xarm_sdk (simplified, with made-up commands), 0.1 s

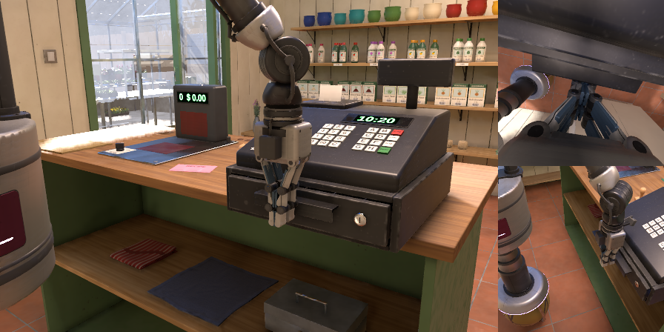R 427 380 957, 0 0 -100, 100 0 0, 0. Camera 790 -199 1219, -58 78 -25, 80 60 -2
arm.set_servo_cartesian([426.9, 380.3, 956.5, -179.9, 0.3, 90.1])
arm.set_gripper_position(0)

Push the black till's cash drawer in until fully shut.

arm.set_servo_cartesian([427.3, 377.6, 957.0, -180.0, 0.0, 90.1])
arm.set_gripper_position(2)
